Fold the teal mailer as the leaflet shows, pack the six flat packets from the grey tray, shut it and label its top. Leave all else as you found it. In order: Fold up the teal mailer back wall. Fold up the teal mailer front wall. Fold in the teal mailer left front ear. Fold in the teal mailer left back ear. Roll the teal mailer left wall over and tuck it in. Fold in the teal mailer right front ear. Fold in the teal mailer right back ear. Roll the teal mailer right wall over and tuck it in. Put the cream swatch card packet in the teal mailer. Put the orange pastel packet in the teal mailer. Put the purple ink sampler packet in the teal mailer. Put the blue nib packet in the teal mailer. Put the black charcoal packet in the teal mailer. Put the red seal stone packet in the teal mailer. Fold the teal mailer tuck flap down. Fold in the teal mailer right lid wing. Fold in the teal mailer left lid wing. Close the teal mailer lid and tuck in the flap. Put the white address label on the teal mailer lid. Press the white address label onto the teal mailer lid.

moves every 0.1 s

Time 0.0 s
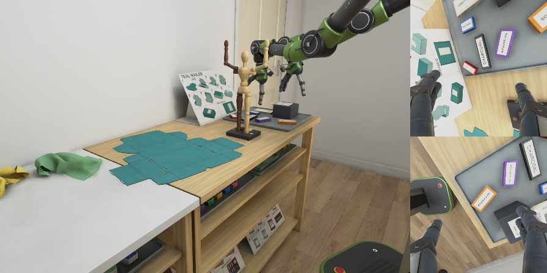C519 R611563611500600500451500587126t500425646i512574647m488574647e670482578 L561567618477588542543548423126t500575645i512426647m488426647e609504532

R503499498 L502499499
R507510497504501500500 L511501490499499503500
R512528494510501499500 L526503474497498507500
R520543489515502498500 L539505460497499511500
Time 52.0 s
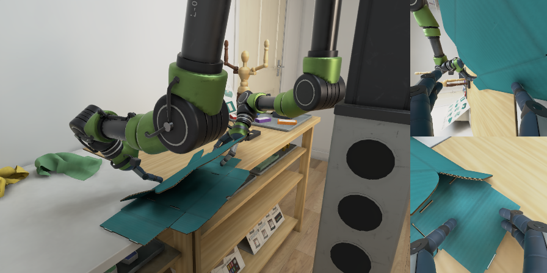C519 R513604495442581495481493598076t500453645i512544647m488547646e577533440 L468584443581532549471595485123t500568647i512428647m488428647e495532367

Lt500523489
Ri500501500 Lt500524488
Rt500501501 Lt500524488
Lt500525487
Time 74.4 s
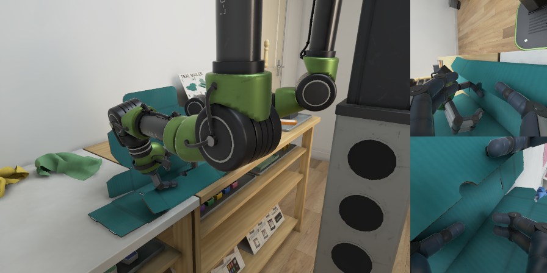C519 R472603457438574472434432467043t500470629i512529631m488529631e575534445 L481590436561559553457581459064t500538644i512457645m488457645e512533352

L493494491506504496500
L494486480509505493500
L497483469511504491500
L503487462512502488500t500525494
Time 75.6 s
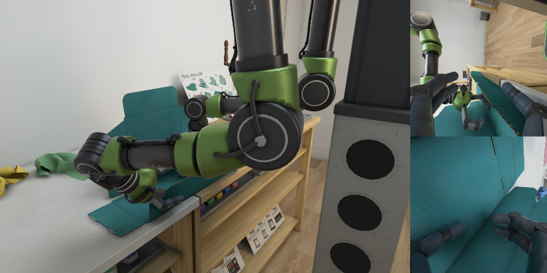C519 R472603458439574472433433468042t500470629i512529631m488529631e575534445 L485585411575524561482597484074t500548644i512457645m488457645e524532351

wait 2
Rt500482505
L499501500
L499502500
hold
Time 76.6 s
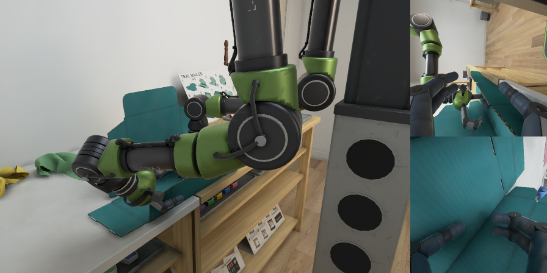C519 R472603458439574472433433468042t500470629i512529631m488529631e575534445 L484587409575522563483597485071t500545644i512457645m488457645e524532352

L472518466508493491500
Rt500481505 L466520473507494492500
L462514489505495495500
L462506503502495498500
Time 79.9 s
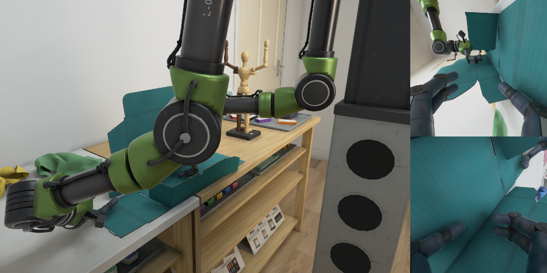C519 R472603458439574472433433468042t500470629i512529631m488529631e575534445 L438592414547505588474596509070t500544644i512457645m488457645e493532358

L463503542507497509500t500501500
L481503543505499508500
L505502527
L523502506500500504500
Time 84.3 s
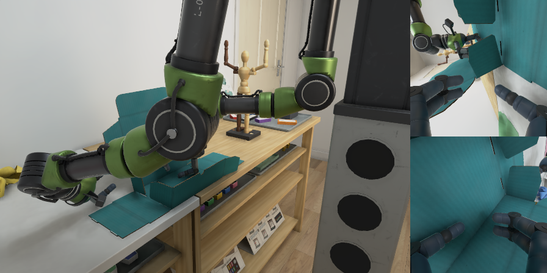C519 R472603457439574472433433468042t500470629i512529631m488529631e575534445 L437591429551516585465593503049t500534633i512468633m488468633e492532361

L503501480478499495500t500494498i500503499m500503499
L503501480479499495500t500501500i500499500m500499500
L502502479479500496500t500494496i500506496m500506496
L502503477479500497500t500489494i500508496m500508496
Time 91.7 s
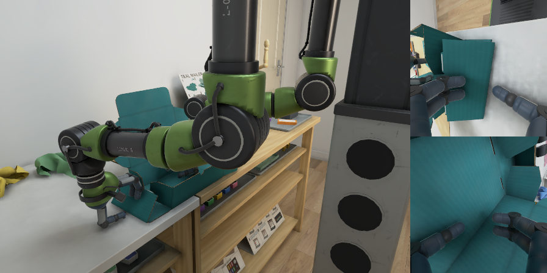C519 R472603457439574472433433468042t500470630i512529631m488529631e575534445 L451604411542574553454568442042t500530629i512472630m488472630e511534356

L508502514
L507502510m500499501
Li500499501
hold
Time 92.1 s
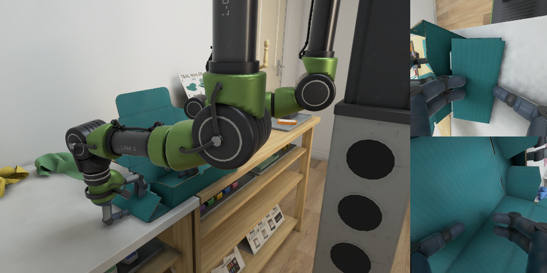C519 R472603457439574472433433468042t500470630i512529631m488529631e575534445 L452604414542574553454567442042t500530629i512471630m488472630e511534355

Lt500500501
L502499502499501500500m500499501
L503494503497500502500t500500502
L504489504495500505500
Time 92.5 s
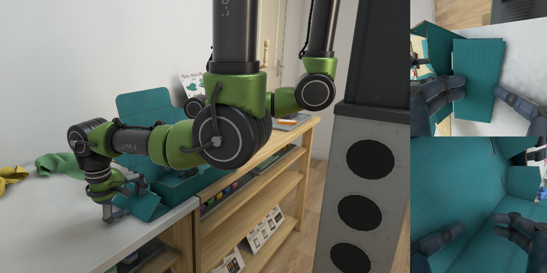C519 R472603457439574472433433468042t500470630i512529631m488529631e575534445 L453603414541576551453565440045t500532630i512471631m488471631e512534355

L505485506492500507500
L506483508489501508500t500500501i500501500m500501500
L508482511488500509500t500496499i500503499m500503499
L510482513487500510500t500492497i500506498m500506498
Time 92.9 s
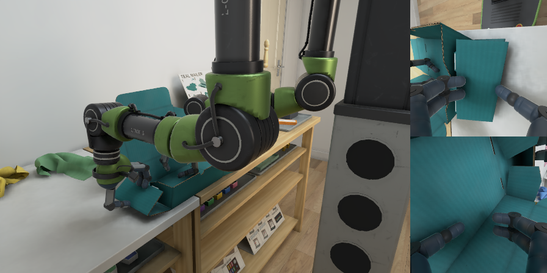C519 R472603457439574472433433468042t500470630i512529631m488529631e575534445 L454597416532585541447552433045t500535631i512473630m488473630e513533353

L512482516486500511500t500489496i500506498m500506498
L514484518485501511500
L516486520485500511500t500492497i500503500m500503500
L514490518488500509500t500496499
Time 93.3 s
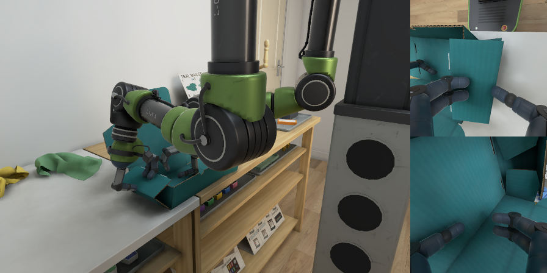C519 R472603457439574472433433468043t500469630i512529631m488529631e575534445 L457592420522594527442535426034t500528628i512477629m488478629e511533353

L510495513493500506500t500499500i500500501m500500501
Lt500501501i500498501m500498501
hold
Lt500501502
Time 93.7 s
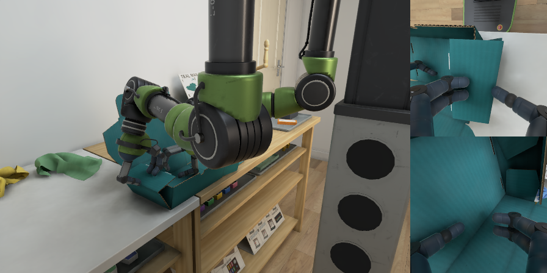C519 R472603457439574472433433468043t500470629i512529631m488529631e575534445 L459590423516596521440527424034t500528627i512477629m488477630e510534354

Lt500501502i500498501m500498501
Rt500482505 L499503499501500498500
L495506489506500494500t500501501i500498501
L490509478511500490500
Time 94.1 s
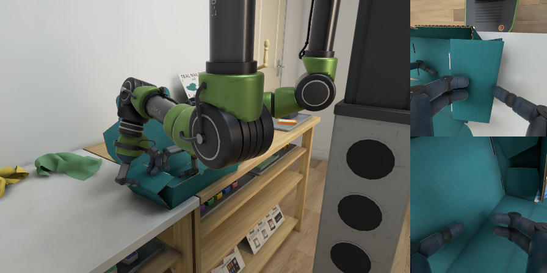C519 R472603457439574472433433468042t500470630i512529631m488529631e575534445 L459591421519595525441531426036t500529628i512476630m488477630e510534353

L488515470516500487500i500499501
L489520468518500486500i500495501m500495501
L492519474518500486500i500494501m500494501
L496516483518500486500i500494501m500494501
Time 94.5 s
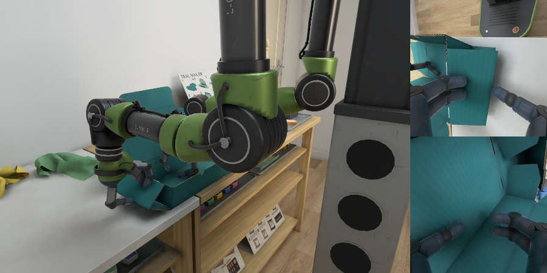C519 R472603457439574472433433468042t500470630i512529631m488529631e575534445 L456596412535583543448555435041t500530629i512472630m488472630e516533351

L500511491518500486500m500495501
L503508496518500486500i500497500
L504507498518500487500
L505505500517499487500i500501500
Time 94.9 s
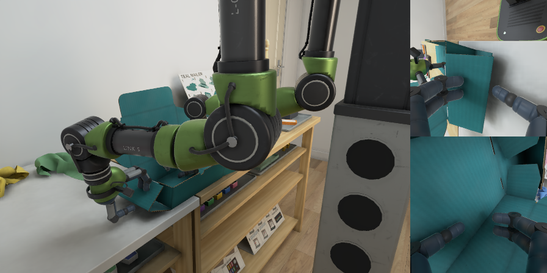C519 R472603457439574472433433468042t500470630i512529631m488529631e575534445 L457598411546568557458573447044t500530629i512469631m488469631e516533354

Rt500482504 L509501502516499487500
L514496504515500488500i500502500m500501500
L517490507513500490500
L518486510510500493500i500501500m500502500
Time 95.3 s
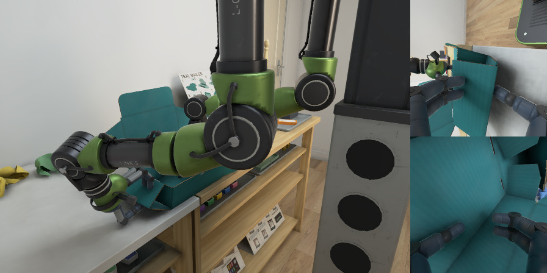C519 R472603457439574472433433468042t500470629i512529631m488529631e575534445 L462596412555547569471588463043t500530629i512470631m488469631e515533355

L517484514505500496500i500501500
Rt500482505 L516484517500500500500t500500501
L516485519494500504500i500501500
L516488520489500508500
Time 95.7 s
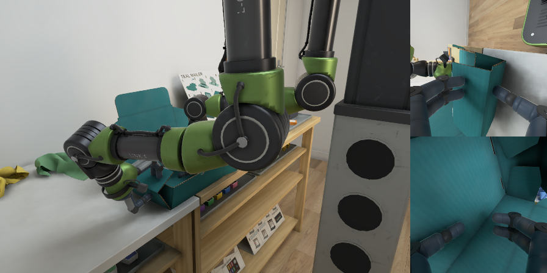C519 R472603457439574472433433468042t500470629i512529631m488529631e575534445 L467591418554549568470587462043t500531630i512471631m488470631e519533353

L515492519485500511500
L513495516484500513500
L510498513483500514500
L507499510484500513500
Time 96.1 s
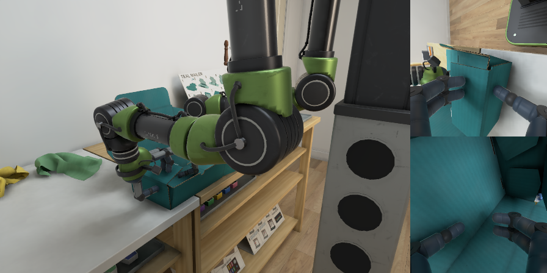C519 R472603457439574472433433468042t500470629i512529631m488529631e575534445 L471590422545569557457573446043t500531630i512471631m488471631e521532348

L504500507488500510500t500498499
hold
hold
Lt500498499
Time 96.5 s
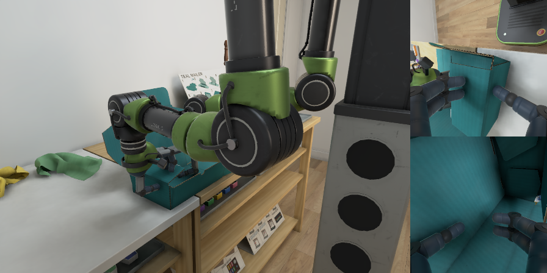C519 R472603457439574472433433468042t500470629i512529631m488529631e575534445 L472590423540576551453565440043t500531630i512471631m488471631e519532346

hold
Li500499500
L501502501
L502506501498500501500
L502510501497500502500
L502512501496499503500
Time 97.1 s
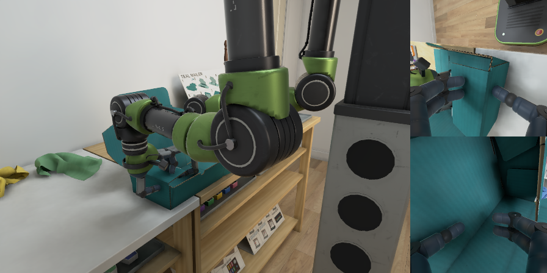C519 R472603457439574472433433468042t500470629i512529631m488529631e575534445 L472592423539578550452563439042t500529629i512471631m488470631e519532346

L502513501496499503500
L502514501495500504500m500501500
L501512501496500503500i500501500
Lt500500501i500501500m500501500
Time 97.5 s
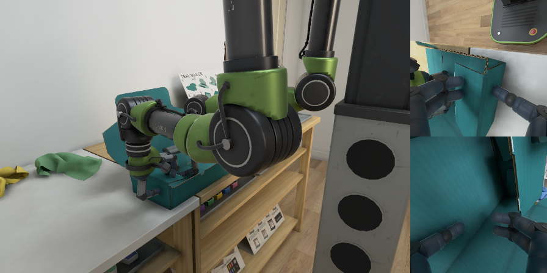C519 R472603457439574472433433468042t500470629i512529631m488529631e575534445 L472595423536581546450559436043t500529629i512469630m488470630e518532345

Lm500502500
hold
Lm500503501
Rt500482506 Li500503502
Lt500501501m500504502
L502507501498500501500i500504502
Rt500482505 L501508501
L500508499m500504502
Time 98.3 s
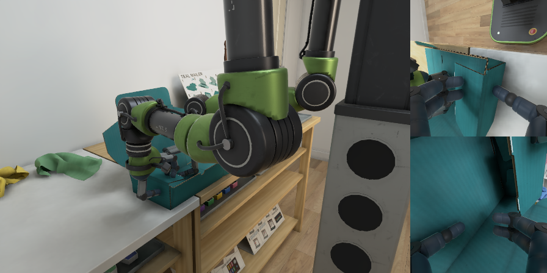C519 R472603457439574472433433468042t500470630i512529631m488529631e575534445 L472595423535581546450558436043t500530630i512470630m488470630e518532345

L499507498i500504503m500504502
L498502497500500498500i500505502
L499498498502500497500m500506501
L501498501502500497500
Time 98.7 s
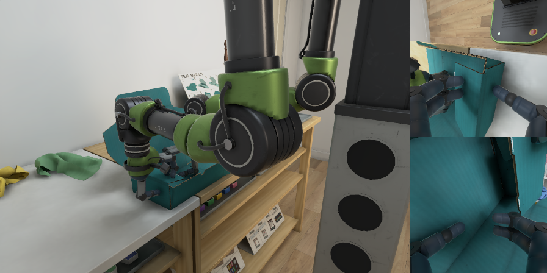C519 R472603457439574472433433468042t500470630i512529631m488529631e575534445 L472594423537580547451560437044t500530630i512470632m488470632e519532346

L504500504501500499500t500500499i500505499
L504506504498500502500i500504499m500504499
L502510503496500504500t500499499
L500510500496500503500m500502499
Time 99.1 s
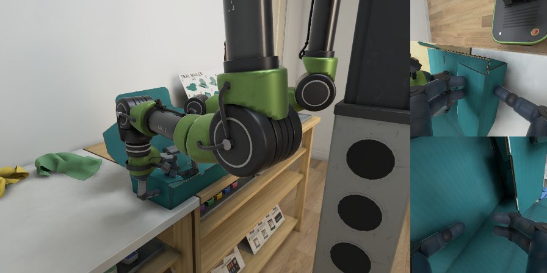C519 R472603457439574472433433468042t500470630i512529631m488529631e575534445 L472595424536580547450559437041t500531629i512473631m488473631e518532345

L498508497t500498500i500501500m500501499
L497503496500500498500
Rt500481504 L498498497503500497500t500499501m500502500
L500497501
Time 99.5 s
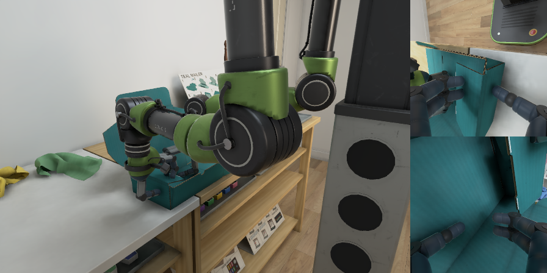C519 R472603457439574472433433468042t500470630i512529631m488529631e575534445 L472595423537580547450560437042t500529629i512471631m488471631e519532346

L503499504
L503505504498500501500i500502499m500501500
L502510504496500503500i500501499m500499500
L501510502496500503500m500498500
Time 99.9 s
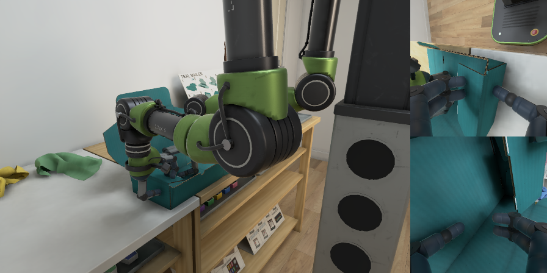C519 R472603457439574472433433468043t500469630i512529631m488529631e575534445 L472595423536581547450559437040t500530629i512473630m488473631e518532345

L501508501497500502500i500499500
Rt500482504 Lm500499500
Li500501501
Lt500501500
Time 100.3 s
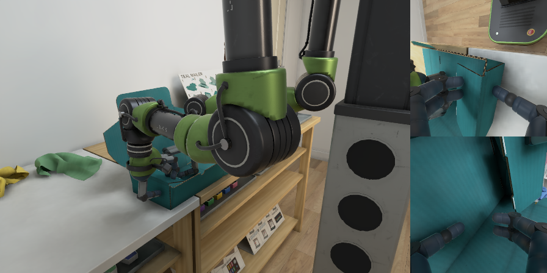C519 R472603457439574472433433468042t500470629i512529631m488529631e575534445 L472596423535582545449557435044t500530629i512470629m488469630e518532345

hold
Li500503502m500502501
hold
Rt500482505 L501505501499500501500
L501508501497500502500m500503501
L500508500i500504501
L498508498
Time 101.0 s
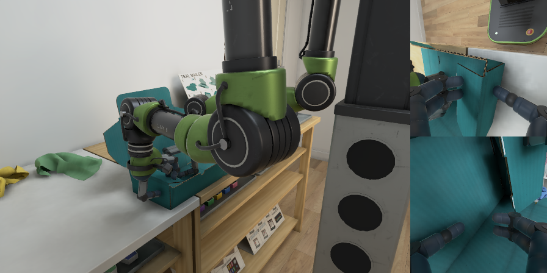C519 R472603457439574472433433468042t500470629i512529631m488529631e575534445 L472596423534583544449556435044t500531629i512469630m488469631e518532345

L497505497500500499500m500504500
L498499497503500497500t500499501i500506501
Rt500482505 L499497499504500496500
L502497503i500507500m500506499
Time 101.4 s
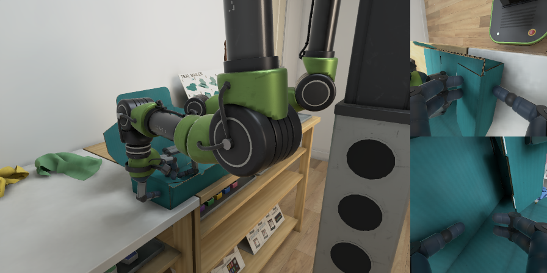C519 R472603457439574472433433468042t500470629i512529631m488529631e575534445 L472596423537581546450559436044t500530630i512469632m488470631e518532346

L503501504500500500500i500506499m500505499
L503508505496500504500t500500499i500505498
L501510502494500505500t500499499
L498509499t500498499
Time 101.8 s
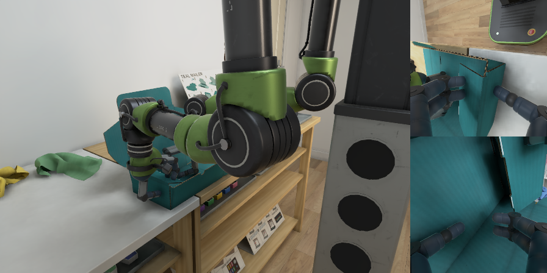C519 R472603457439574472433433468042t500470630i512529631m488529631e575534445 L472596424535583545449556435042t500531629i512472631m488473630e518532345

L497505497499500500500i500503499m500501500
L497500496503500496500
L498497499505500496500m500502501
L501497502
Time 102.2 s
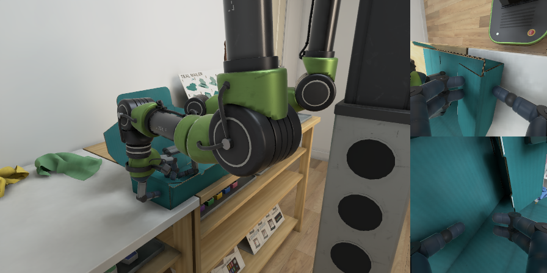C519 R472603457439574472433433468042t500470629i512529631m488529631e575534445 L472596423536582545450558436042t500530629i512471631m488471630e518532346

L503501504500500500500
L503507504496500503500m500499500
L502510503494500504500t500499500i500501500
L500509502t500499501m500498500
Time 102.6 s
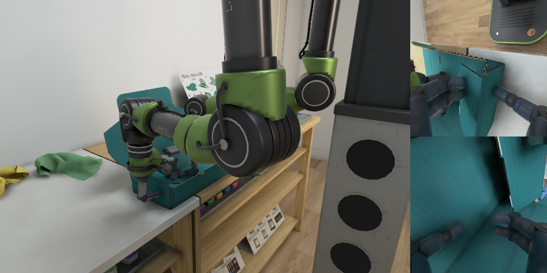C519 R472603457439574472433433468042t500470630i512529631m488529631e575534445 L472596423535583544449556435040t500530628i512473630m488472631e518532345

L500507501i500501501
Li500501501
hold
Lt500500501
hold
Li500503501
L501505501499500501500t500500501m500502500
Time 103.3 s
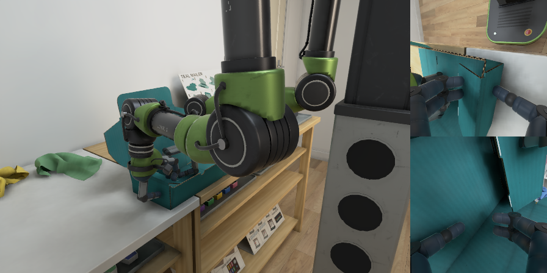C519 R472603457439574472433433468042t500470629i512529631m488529631e575534445 L472597423534584543448555434043t500530629i512470630m488470631e517532346

L501507501498500502500
L501509501496500503500
L499508500i500504501
L498507498499500500500
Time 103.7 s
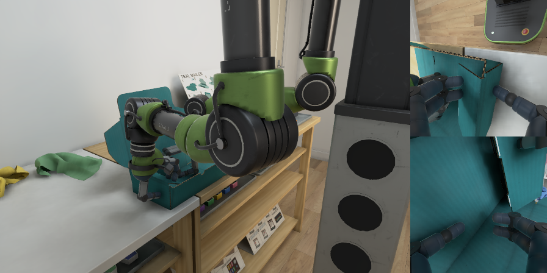C519 R472603457439574472433433468042t500470630i512529631m488529631e575534445 L472598423532585541447552433044t500530630i512469630m488469630e517532346

L497502497503500497500m500503500
Rt500481504 L498497497505500495500i500506501m500504500
L500496500504500496500m500505500
L503498504i500507499
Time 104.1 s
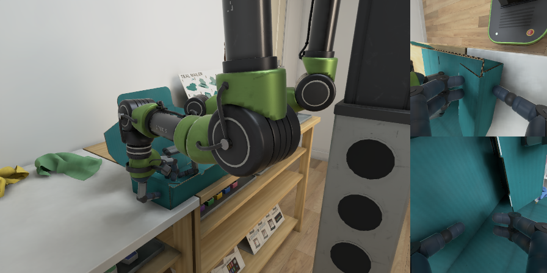C519 R472603457439574472433433468042t500470629i512529631m488529631e575534445 L472597423536582545449557436042t500530631i512471632m488471631e518532346

L503505505497500502500t500500499m500503499
L502510504494500505500t500499499
L500510500494500505500i500503499
Rt500482505 L497507497497499502500t500498500m500501500
